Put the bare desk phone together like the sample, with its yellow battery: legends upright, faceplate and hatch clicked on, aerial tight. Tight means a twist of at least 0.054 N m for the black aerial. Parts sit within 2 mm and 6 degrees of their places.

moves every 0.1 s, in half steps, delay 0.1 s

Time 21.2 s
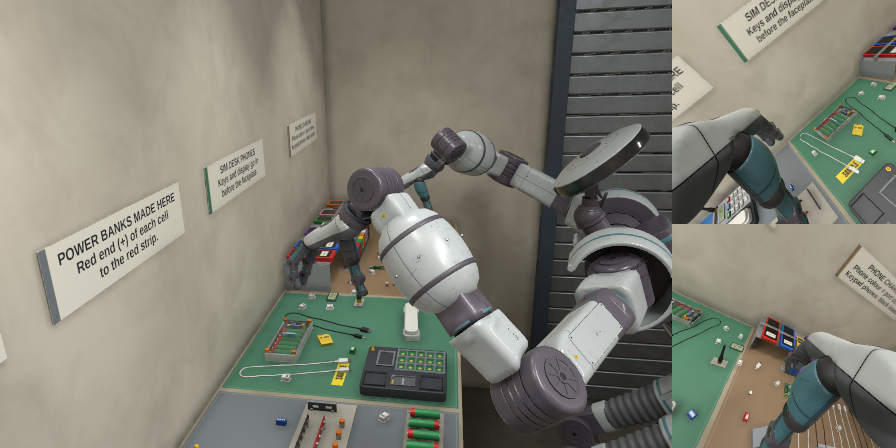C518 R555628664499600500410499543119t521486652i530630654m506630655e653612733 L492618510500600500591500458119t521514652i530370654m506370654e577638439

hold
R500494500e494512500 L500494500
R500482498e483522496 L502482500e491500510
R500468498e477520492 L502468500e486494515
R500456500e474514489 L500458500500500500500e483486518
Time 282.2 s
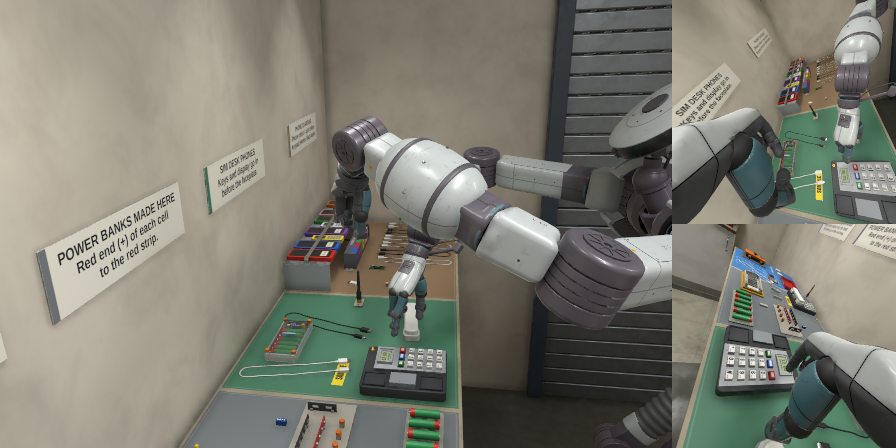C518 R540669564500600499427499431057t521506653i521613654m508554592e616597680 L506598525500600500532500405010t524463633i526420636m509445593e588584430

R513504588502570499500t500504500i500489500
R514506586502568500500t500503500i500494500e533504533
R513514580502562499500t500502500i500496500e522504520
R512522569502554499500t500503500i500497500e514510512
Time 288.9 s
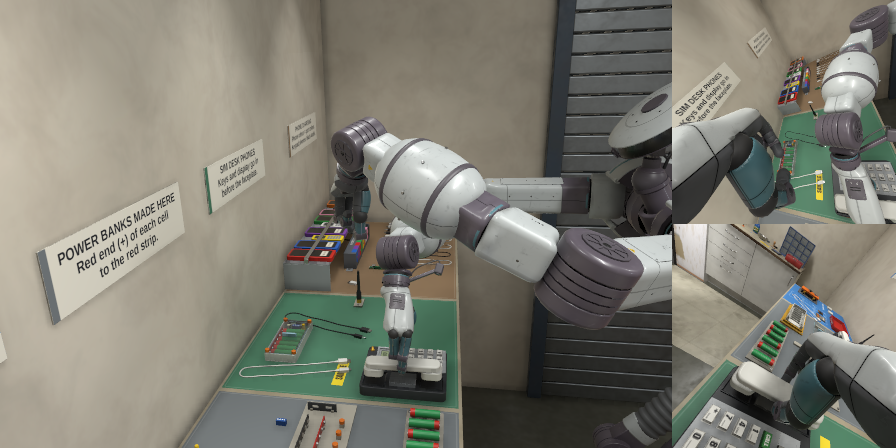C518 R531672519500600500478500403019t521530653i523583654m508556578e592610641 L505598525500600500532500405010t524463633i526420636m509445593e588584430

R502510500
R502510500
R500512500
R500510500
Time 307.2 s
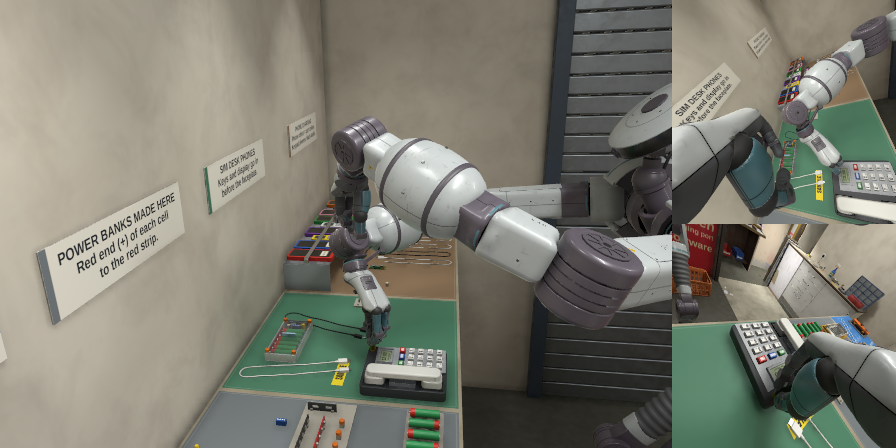C518 R516675555494600502538504408005t522543653i534567654m509570654e594618642 L506598525500600500532500405010t524463633i526420636m509445593e588584430

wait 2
R500500500
hold
R500500500
R500498498
hold
R500500498
R500502498
R500504498
R500506498
R500506500
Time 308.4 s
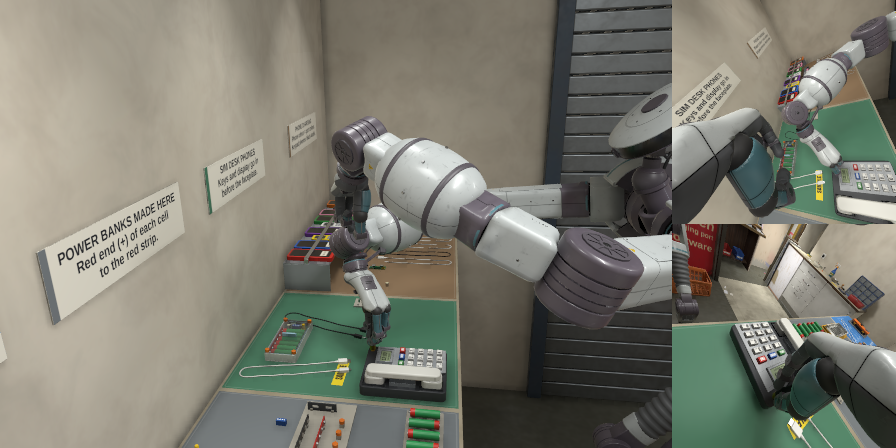C518 R516675555494600502538504408005t522543653i534566654m509570654e594619642 L506598525500600500532500405010t524463633i526420636m509445593e588584430

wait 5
R498504501
hold
R500504500
R498502500
R496500501
R498502501
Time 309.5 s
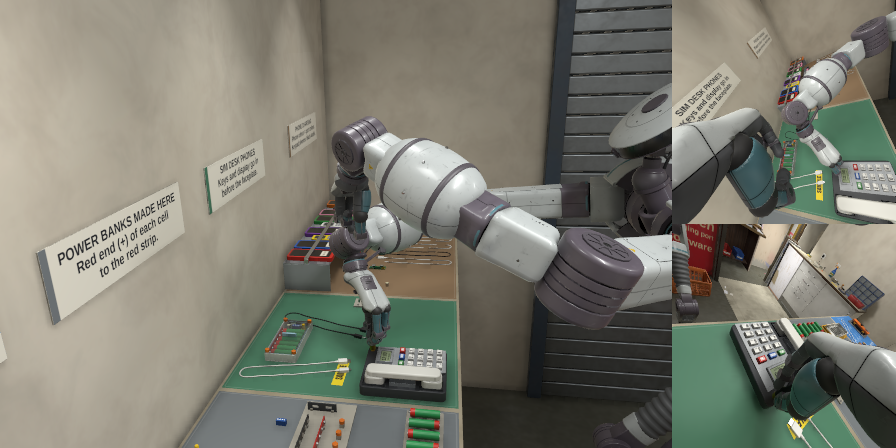C518 R516675555494600502538504408005t522543653i534567654m509570654e594619642 L506598525500600500532500405010t524463633i526420636m509445593e588584430

R498504501
hold
R500506502
R498506501
R497502503
hold
R498504501
R500504500
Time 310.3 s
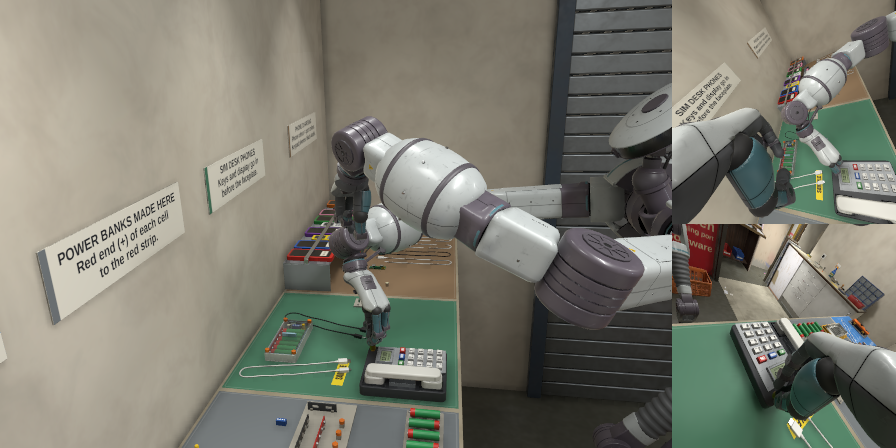C518 R516675555494600502538504408005t522544653i534567654m509570654e594619642 L506598525500600500532500405010t524463633i526420636m509445593e588584430

R500506502
hold
R500508502
R500506502
R501504504
hold
R500504502
hold
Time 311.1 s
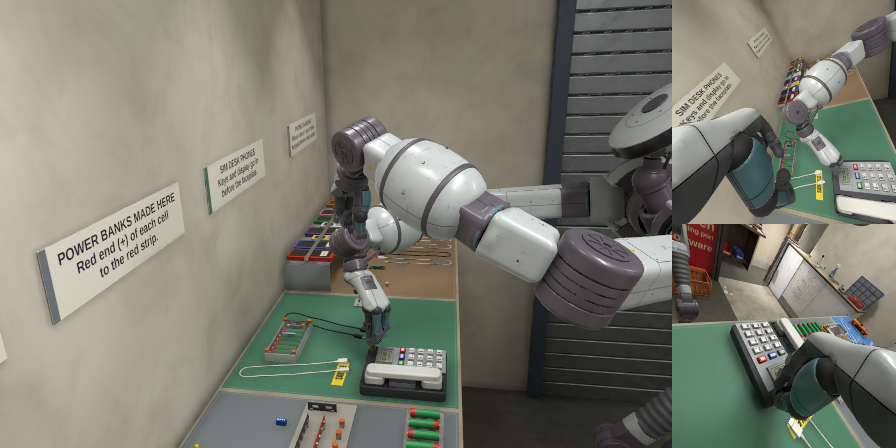C518 R516675555494600502538504408005t522544653i534567654m509570654e594619643 L505598525500600500532500405010t524463633i526420636m509445593e588584430

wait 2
R501502502
R503500503
R502502500
R502504500
hold
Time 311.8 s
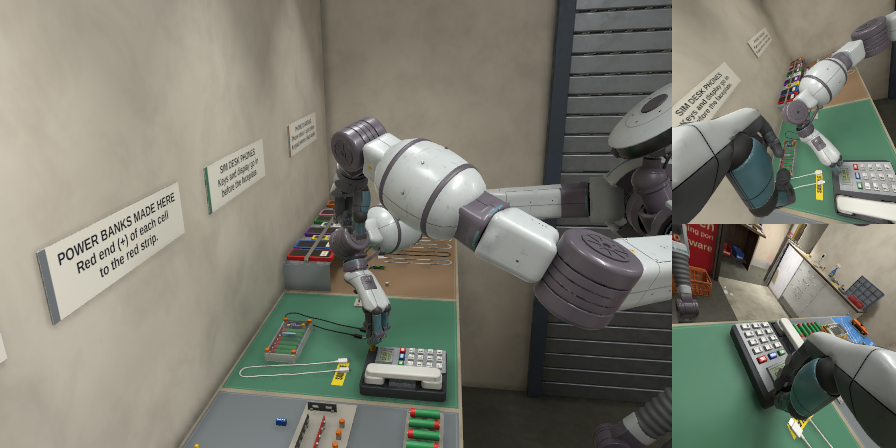C518 R516675555494600502538504408005t521543653i534567654m509570654e594619643 L505598525500600500532500405010t524463633i526420636m509445593e588584430

R500506500
hold
R504504501
R504502499
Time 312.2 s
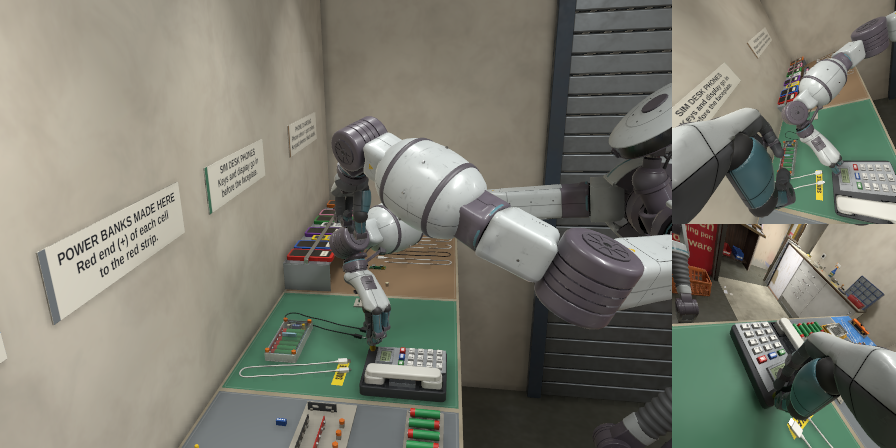C518 R516675555494600502538504408005t521543653i534567654m509570654e594619643 L506598525500600500532500405010t524463633i526420636m509445593e588584430

R503502497t501509497i499497499m500494498
R503500497
R502500499
R502500500
R500502500
R500504500
hold
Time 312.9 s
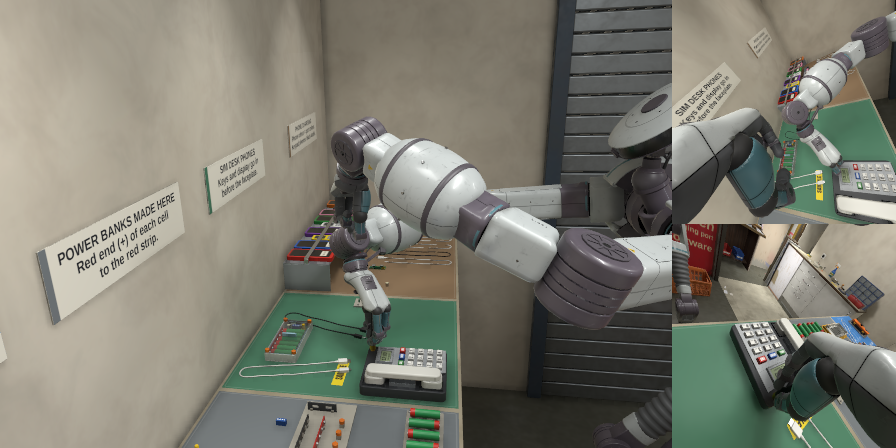C518 R516675555494600502538504408005t522543653i534566654m509569655e594619643 L505598525500600500532500405010t524463633i526420636m509445593e588584430

R502506499
R501504496
R499500498
R498502500
hold
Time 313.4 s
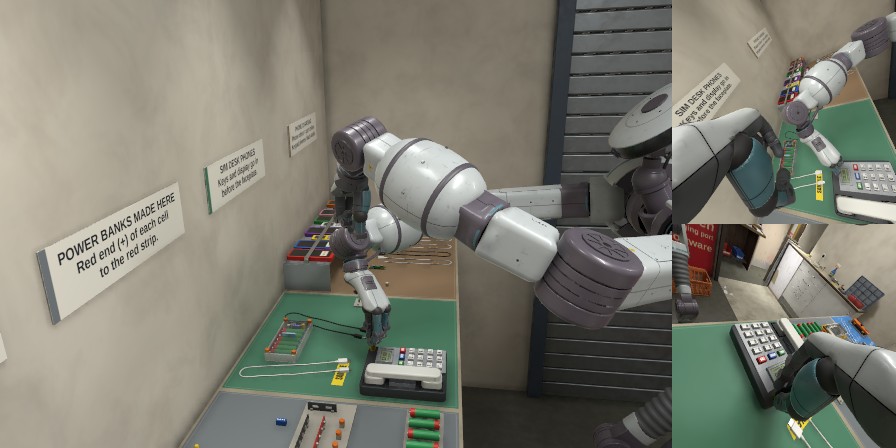C518 R516675555494600502538504408005t522542653i534566654m509569655e594619642 L506598525500600500532500405010t524463633i526420636m509445593e588584430

R500504500
hold
R498506500
R497504497
R496502499
R498502501
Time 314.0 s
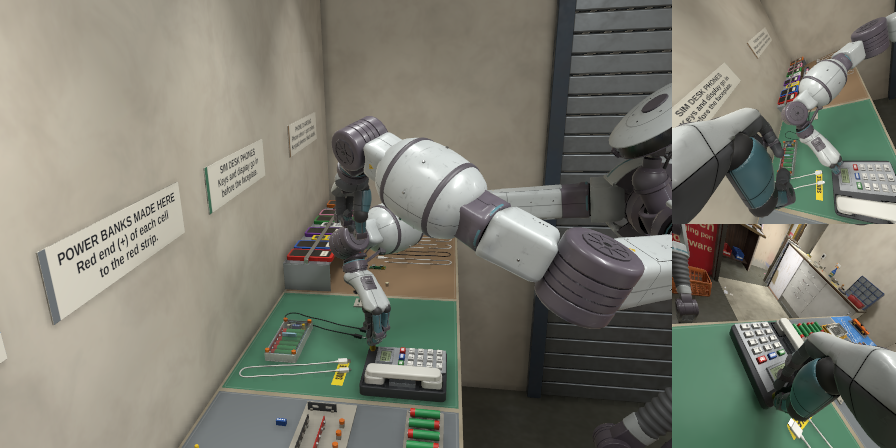C518 R516675555494600502538504408005t522543653i534566654m509569654e594620642 L506598525500600500532500405010t524463633i526420636m509445593e588584430

R500502502
R500504500
hold
R498506500
R496504501
R496502501
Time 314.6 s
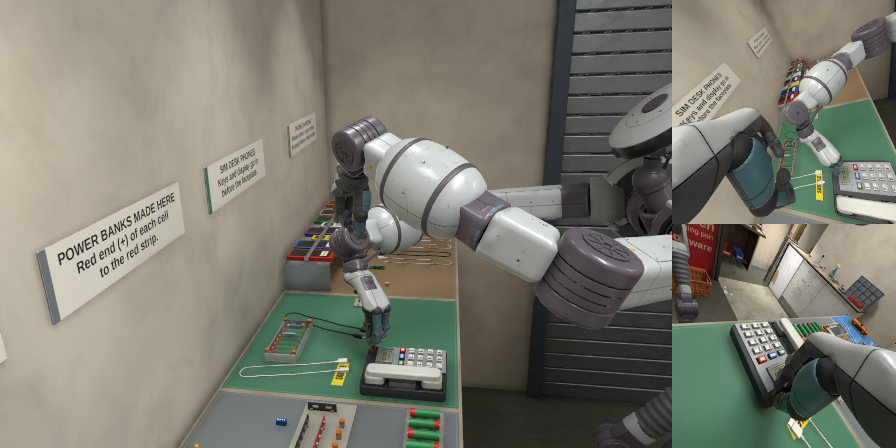C518 R516675555494600502538504408005t522543653i534566654m509569654e594620642 L506598525500600500532500405010t524463633i526420636m509445593e588584430

R498502500
hold
R498504500
hold
R500506500
R498504501
R496502501
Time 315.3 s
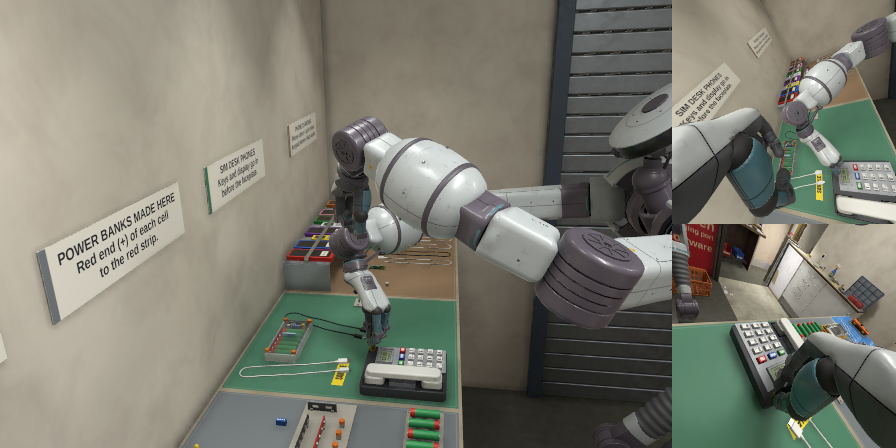C518 R516675555494600502538504408005t522543653i534566654m509569654e594620642 L506598525500600500532500405010t524463633i526420636m509445593e588584430

R498502501
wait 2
R498504500
hold
R497502503
R499502504
R500502502
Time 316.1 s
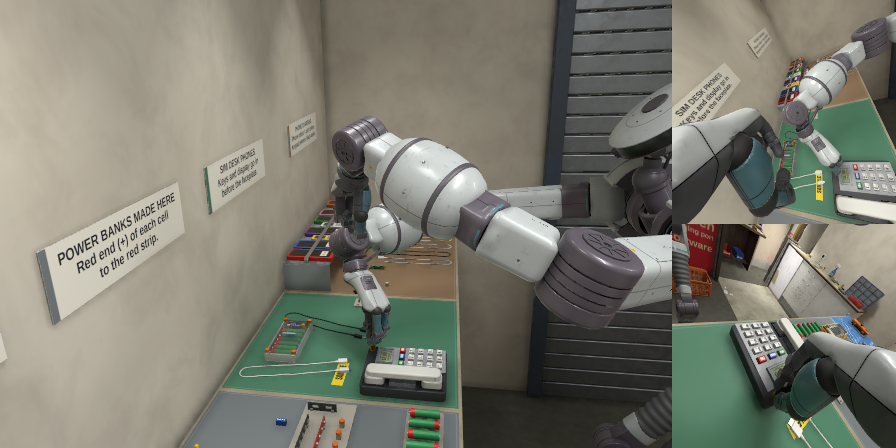C518 R516675555494600502538504408005t522543653i534567654m509570655e594620642 L506598525500600500532500405010t524463633i526420636m509445593e588584430

hold
R500504502
R500506502
hold
R499502504
R501502504
R500502502
R500504500
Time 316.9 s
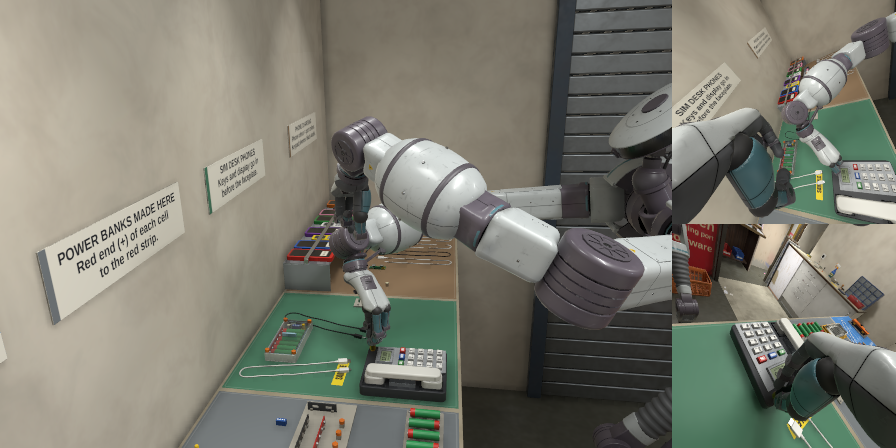C518 R516675555494600502538504408005t522543653i534567654m509570655e594620643 L505598525500600500532500405010t524463633i526420636m509445593e588584430

hold
R500506502
R501504502
R503502505
R501502502
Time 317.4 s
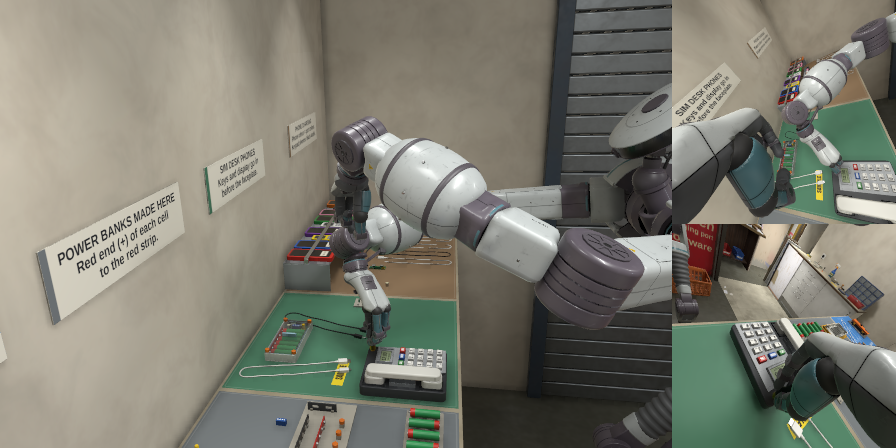C518 R516675555494600502538504408005t522543653i534567654m509570655e594620643 L506598525500600500532500405010t524463633i526420636m509445593e588584430

R500502500
R500504500
hold
hold
R501502502
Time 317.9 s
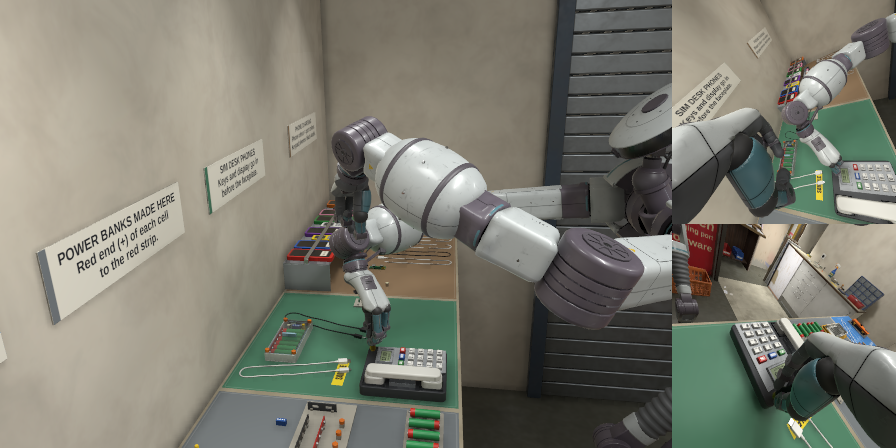C518 R516675555494600502538504408005t522543653i534567654m509570655e594620642 L506598525500600500532500405010t524463633i526420636m509445593e588584430

R504500501
R502502500
hold
R500504498
R500506498
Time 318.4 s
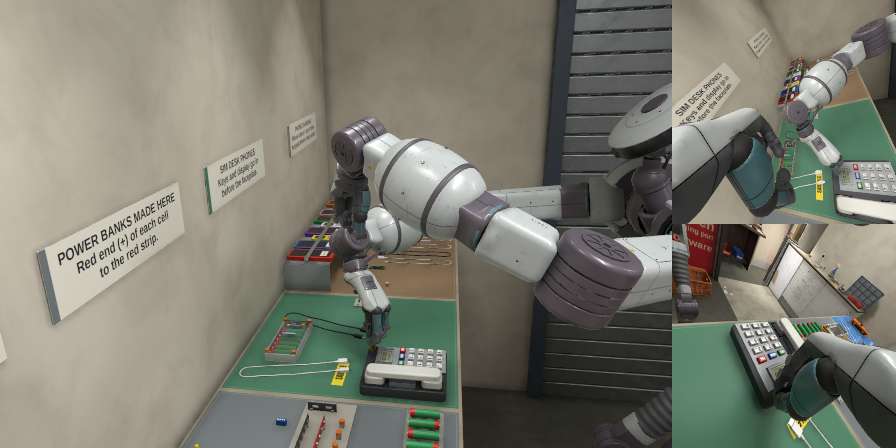C518 R516675555494600502538504408005t522543653i534567654m509570655e594620643 L505598525500600500532500405010t524463633i526420636m509445593e588584430

R502506500
R504504499
R502502499
R500502500
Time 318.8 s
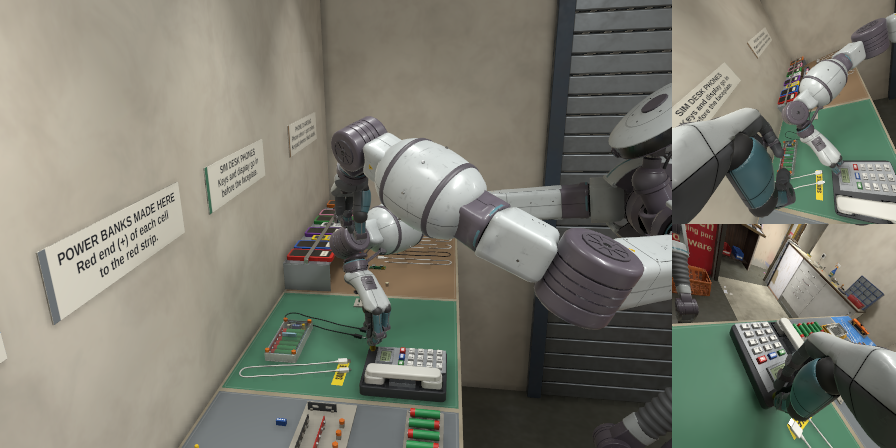C518 R516675555493600502538504408005t522543653i534566654m509569654e594621643 L505598525500600500532500405010t524463633i526420636m509445593e588584430

hold
hold
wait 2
R503500497
R505500497
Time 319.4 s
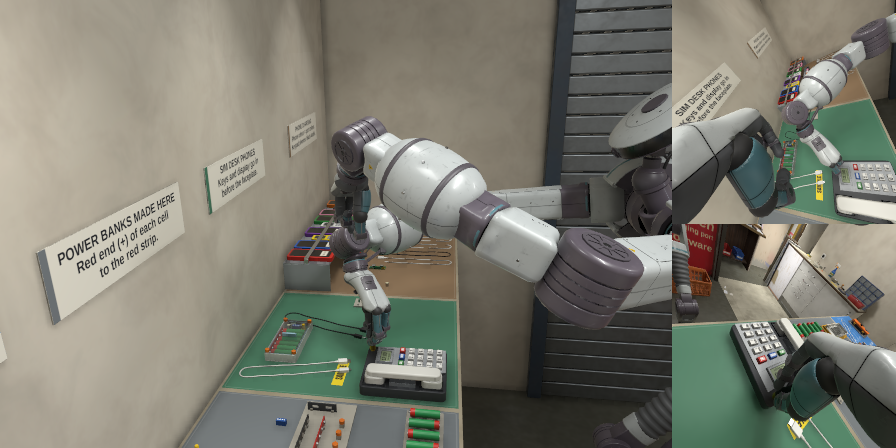C518 R516675555494600502538504408005t522543653i534566654m509569654e594621642 L506598525500600500532500405010t524463633i526420636m509445593e588584430

R507500498
R503496497
R499498496
R499500496
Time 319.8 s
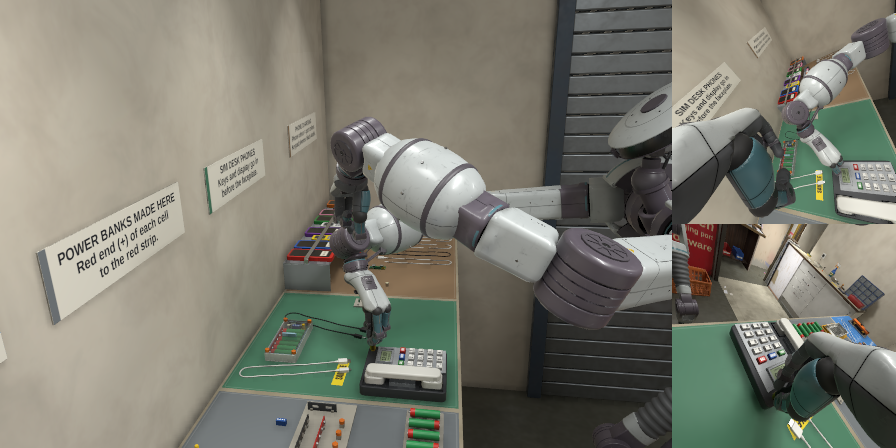C518 R516675555494600502538505408005t522542653i534566654m509569654e594620643 L505598525500600500532500405010t524463633i526420636m509445593e588584430

R501502496
R500504498
hold
R501504496
R501502494
R500500494
R499500498
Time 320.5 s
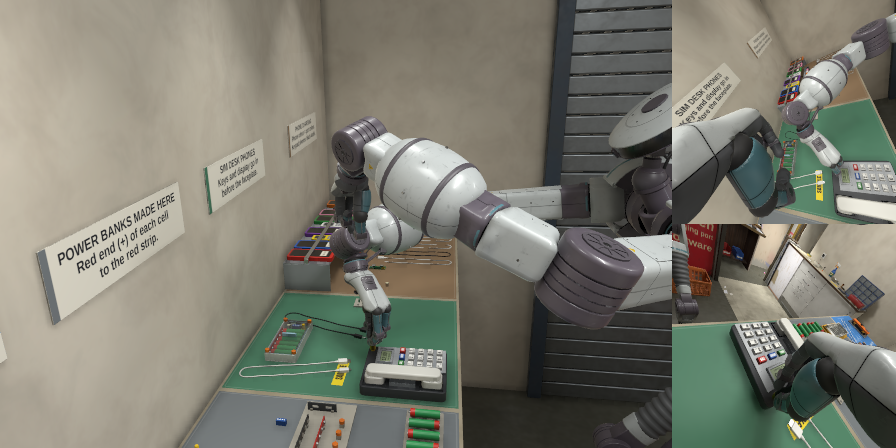C518 R516675555494600502538505408005t522542653i534566654m509569654e594621642 L506598525500600500532500405010t524463633i526420636m509445593e588584430

R499502498
R499504498
hold
R500504498
R497502495
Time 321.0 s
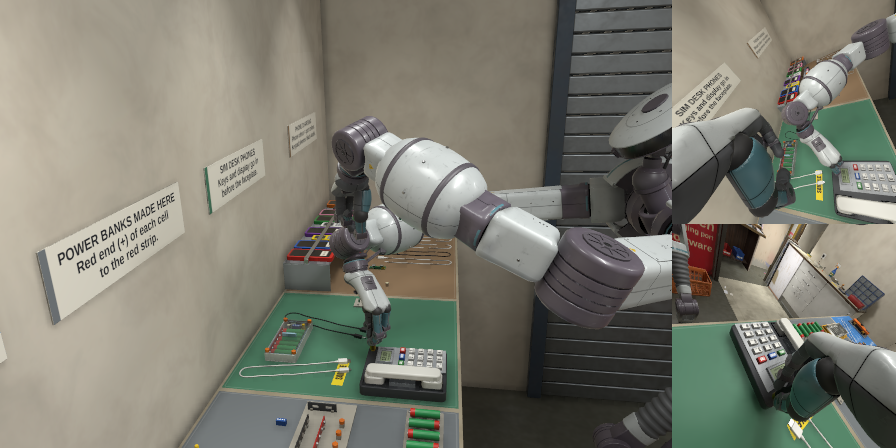C518 R516675555494600502538505408005t522542653i534566654m509569654e594621642 L506598525500600500532500405010t524463633i526420636m509445593e588584430

R497500497
R498502500t499510497i499499499
hold
hold
hold
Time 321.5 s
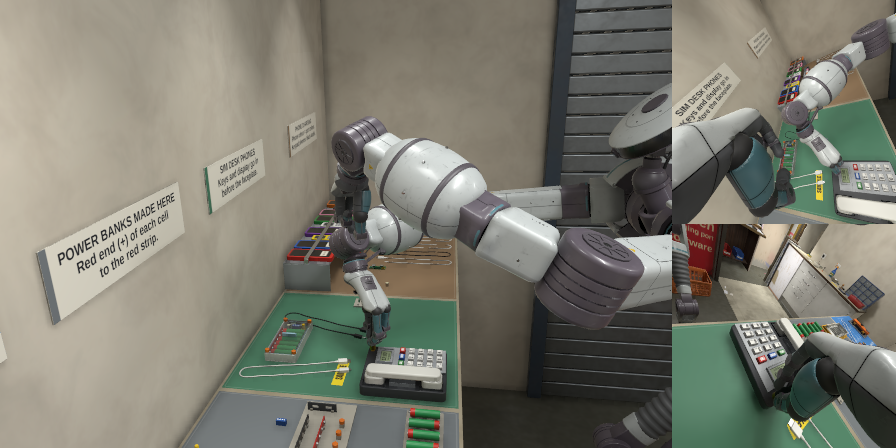C518 R516675555494600502538504408005t522542653i533567654m509569654e594621642 L506598525500600500532500405010t524463633i526420636m509445593e588584430

R499502498
R497500497
hold
R498502500
hold
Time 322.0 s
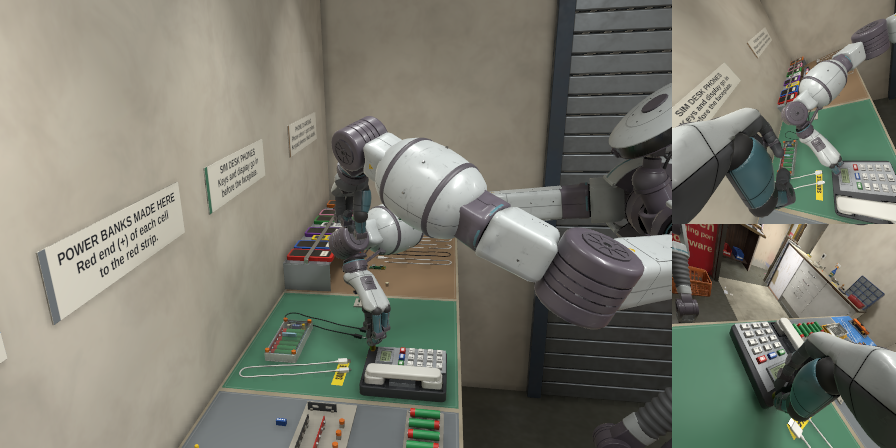C518 R516675555494600502538504408005t522543653i533567654m509569654e594621642 L506598525500600500532500405010t524463633i526420636m509445593e588584430

R498504500
hold
R496502499
R496500499
hold
R498502500
R498504500
hold
R498504500
R496502501
hold
R498502500
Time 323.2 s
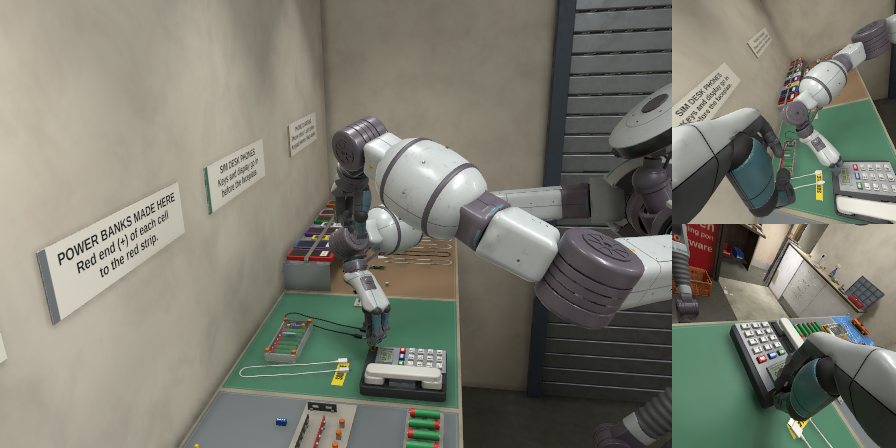C518 R516675555494600502538504408005t522543653i533568654m509570655e594621642 L506598525500600500532500405010t524463633i526420636m509445593e588584430

Rt498509498m499494497
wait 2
R498502500502534500500
R498502500502570500500e525494566
R498502500500582502500
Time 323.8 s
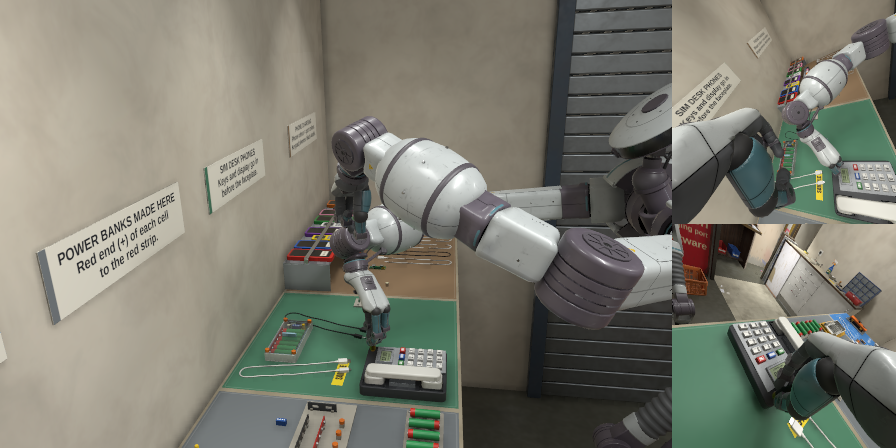C518 R516675555495600505522506403005t522543653i533568654m509569654e596620648 L506598525500600500532500405010t524463633i526420636m509445593e588584430

R498502501498582501500e529478567
R498502500498576501500
R498502500498570501500e517462539
R498502500498568501500
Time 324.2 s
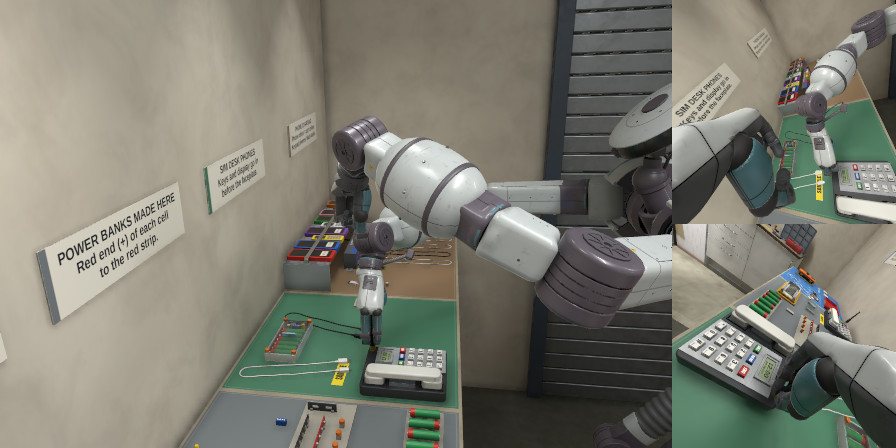C518 R516675555497600507470506405005t522543653i533568654m509570654e600616657 L506597525500600500532500405010t524463633i526420636m509445593e588584430

R498502501500566502500e505476514
R498502501500568502500
R498502500500568502500
R498502500502572500500
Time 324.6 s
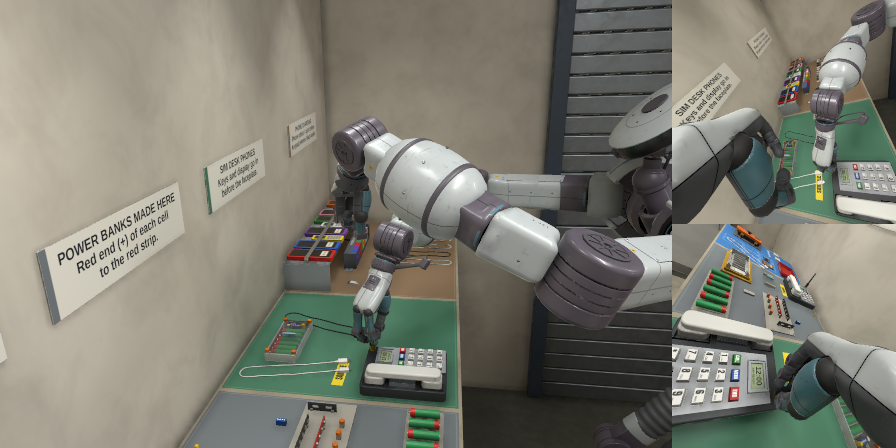C518 R516675555500600507427505432005t521543653i533568654m509570654e602610661 L506598525500600500532500405010t524463633i526420636m509445593e588584430

R498502500502576500500
R498504500502580500500e481490462
R498502501502592500500
R498502501502604500500e466498421
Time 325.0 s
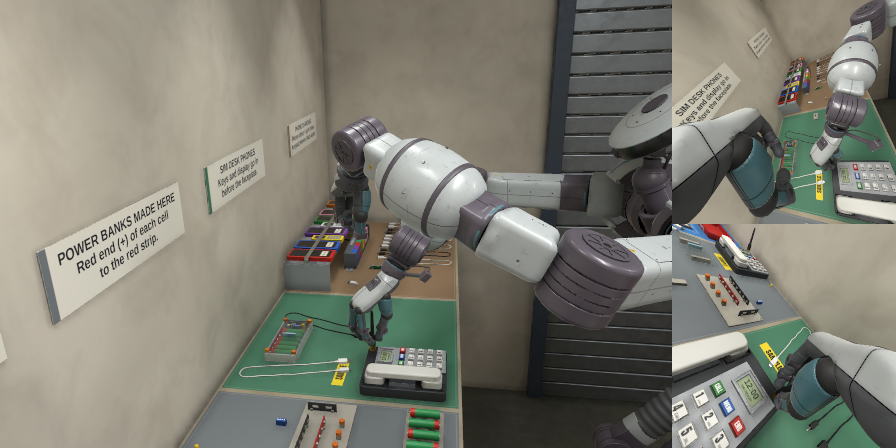C518 R516675555504600505402505482005t521543653i533568654m509570654e599608656 L506598525500600500532500405010t524463633i526420636m509445593e588584430

R498502501502608500500
R498502501504606501500e466508403
R500502502504572501500
R500502500504530501500
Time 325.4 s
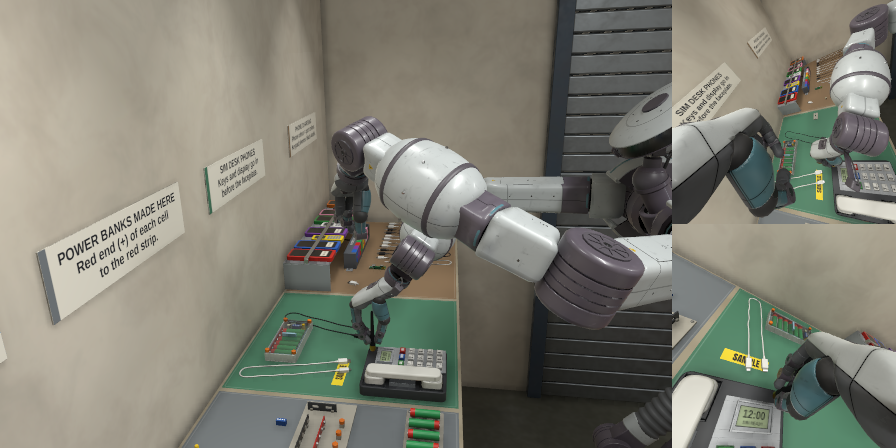C518 R516675555506600500418505557005t521543653i533568654m509570654e592609639 L506598525500600500532500405010t524463633i526420636m509445593e588584430

R500502500502506499500
hold
Rt499508498m500495498
Rt500503499i500499500m500498499
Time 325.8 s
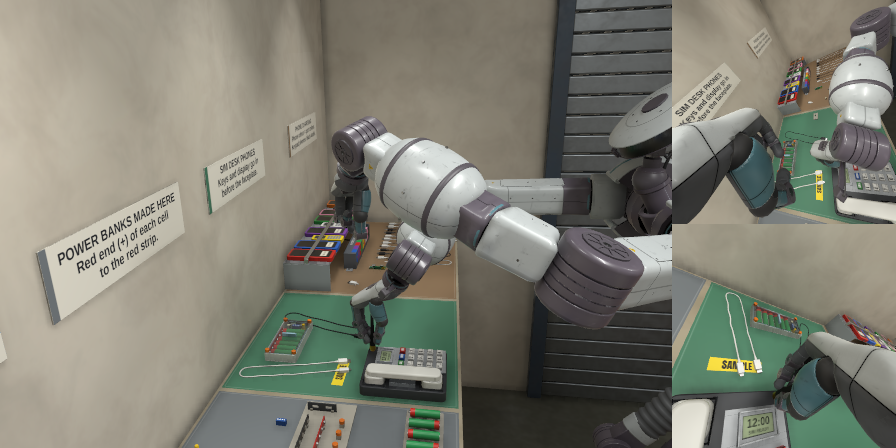C518 R516675555506600501426504567005t521543653i533567654m509570654e590610634 L506598525500600500532500405010t524463633i526420636m509445593e588584430

Rt500499500i500501500m500501500
hold
Rt500499500i500501500m500501500
Rt500499500i500502500m500501500
Rt500498500i500503500m500503500
Rt500494500i500509500m500508500
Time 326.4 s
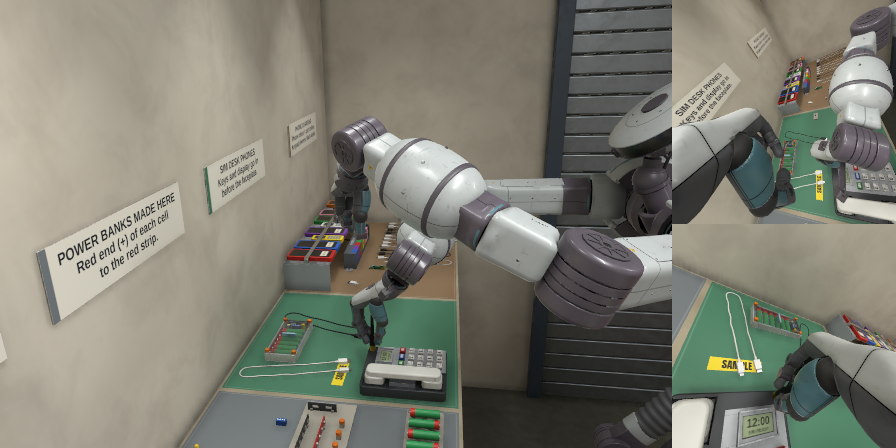C518 R516675555506600501426504567009t521541653i534569654m509571654e590610634 L505598525500600500532500405010t524463633i526420636m509445593e588584430

Rt500495500i500510500m500508500
Rt500498500i500507501m500505500
R500500500500496500500i500502501m500501500
R501500502497462505500
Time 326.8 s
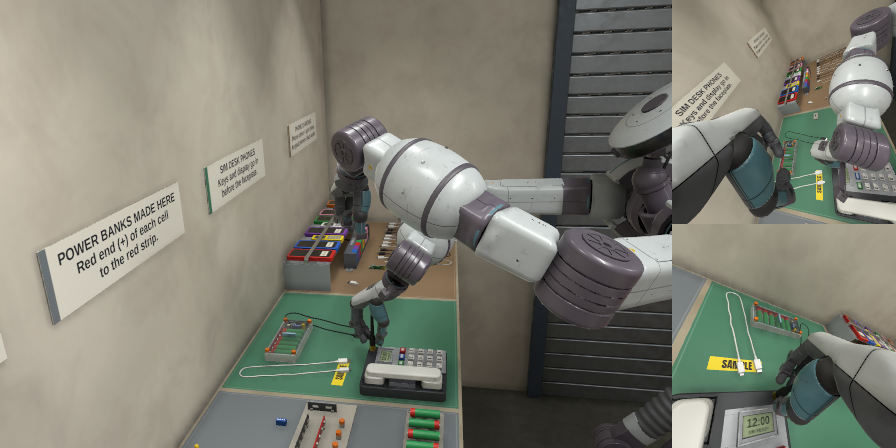C518 R516675555506600501426504567022t521536653i534578654m509579654e590610634 L505598525500600500532500405010t524463633i526420636m509445593e588584430

R505498503495420511500e532488596
R507498506494398509500
R505498505495394503500e542494597
R501498502496402501500
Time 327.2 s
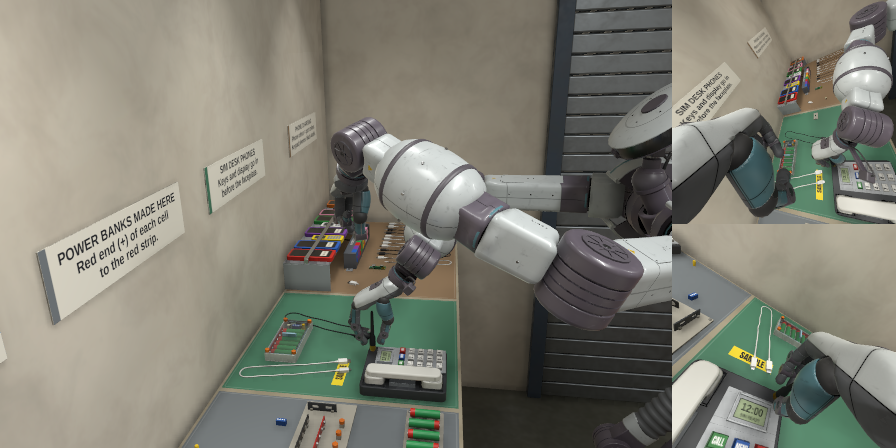C518 R516675555501600502403501524021t521537653i534578655m509579654e596608649 L505598525500600500532500405010t524463633i526420636m509445593e588584430

R500498500496414501500e529482557
R500502500496420499500e519472538
R498496501496426499500e515464524
R497498503496434499500e506472510
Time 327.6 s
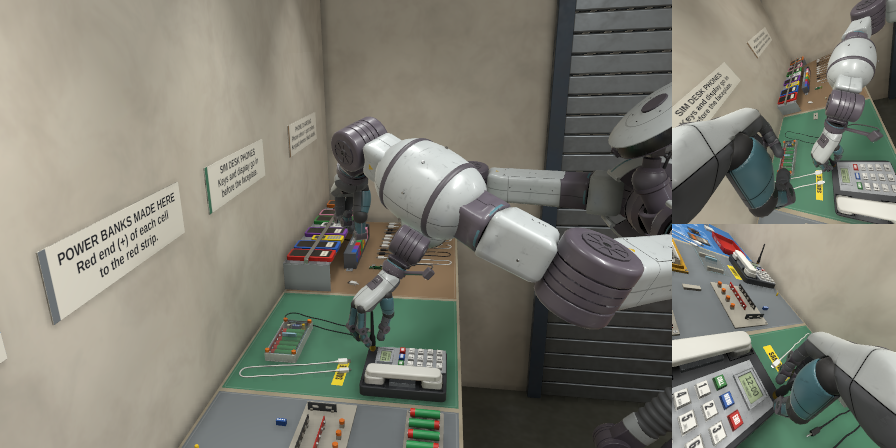C518 R516675555500600502409501458021t521537653i534578655m509579654e602604661 L505598525500600500532500405010t524463633i526420636m509445593e588584430

R497496503498440500500
R500502502498442500500
R496498501498440500500e496542493
R498500501499438498500
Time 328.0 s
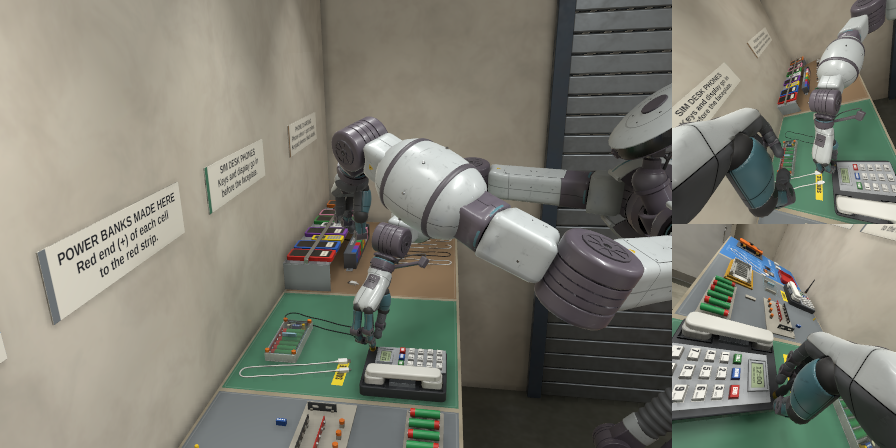C518 R516675556499600501443501418021t521537653i534578655m509579654e602606662 L506598525500600500532500405010t524463633i526420636m509445593e588584430

R499500498499438498500
R498502500499434498500e481546458
R498500500500424498500
R499500498500416498500
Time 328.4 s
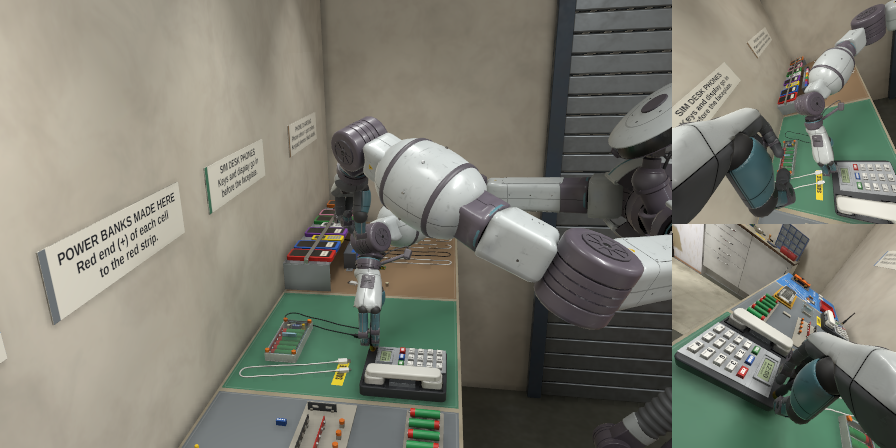C518 R516675556499600500482500402021t521537653i534578655m509579654e600614657 L506598525500600500532500405010t524463633i526420636m509445593e588584430

R499500496500408498500e457514392
R497500497502398499500
R497498497502394499500e458484352
R499498496504392499500
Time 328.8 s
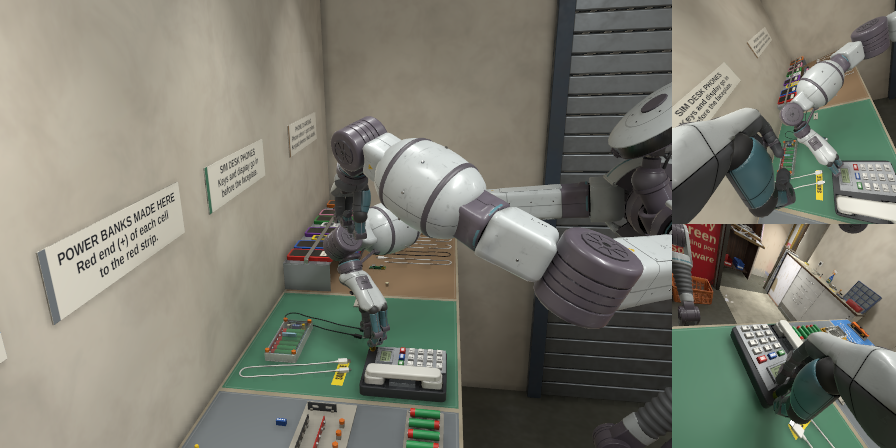C518 R515675556499600499549500413021t521537653i534578655m509579654e592619636 L505598525500600500532500405010t524463633i526420636m509445593e588584430

R501494496504416499500
R503496497505460497500
hold
R499500504504500501500
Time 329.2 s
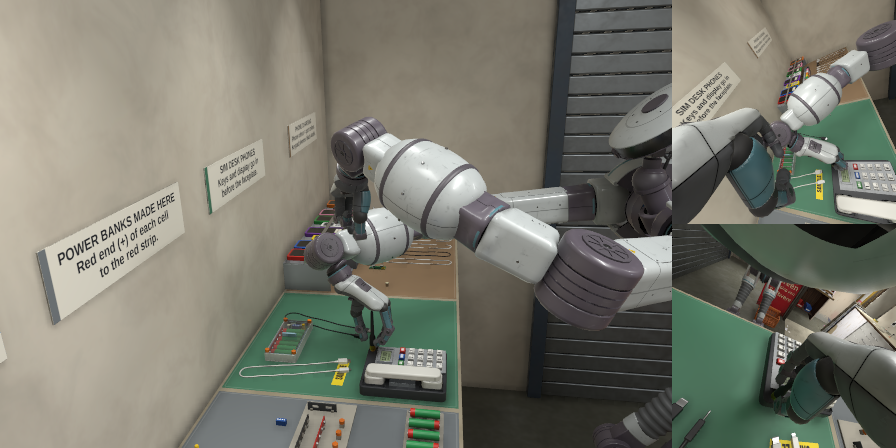C518 R516675555500600499589499454021t521537653i534578655m509579654e587616612 L505598525500600500532500405010t524463633i526420636m509445593e588584430

hold
hold
Rt500505500i500496500m500497500
Rt500506500i500494500m500496500
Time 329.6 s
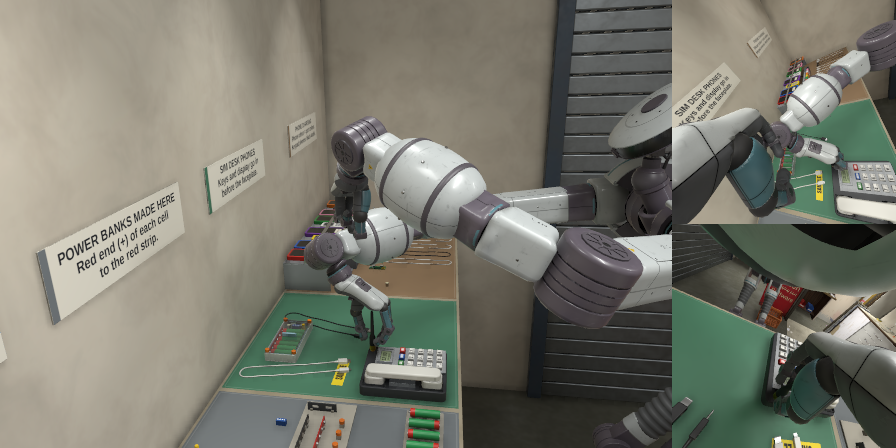C518 R515675555500600500589500454021t521537653i534578655m509579654e587616612 L505598525500600500532500405010t524463633i526420636m509445593e588584430

Rt500506500i500494500m500495500
Rt500506500i500494500m500495500
Rt500505500i500494500m500495500
Rt500500499i500498499m500495500
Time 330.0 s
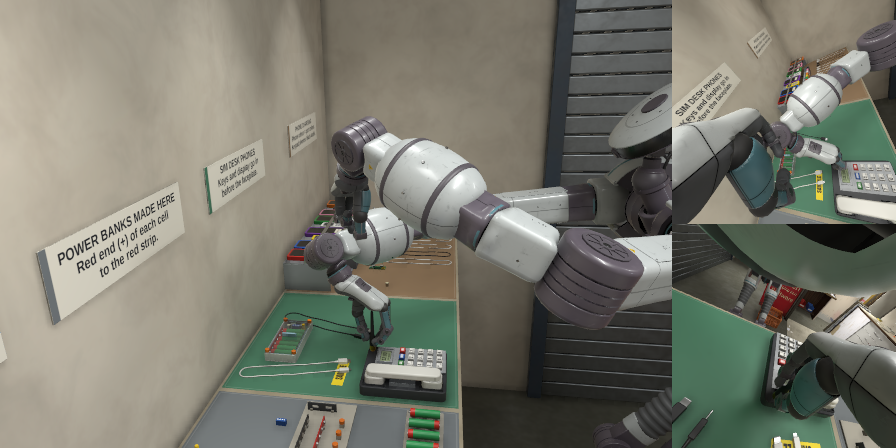C518 R515675555500600500589500454009t521543654i534572655m509574654e587616612 L506598525500600500532500405010t524463633i526420636m509445593e588584430

Rt501503499i499497499m500499500
Rt501507497i499496498m500499498
Rt501511497i499495498m500498498
Rt501511497m500497498
R500500500500522500500i499495498e503498530
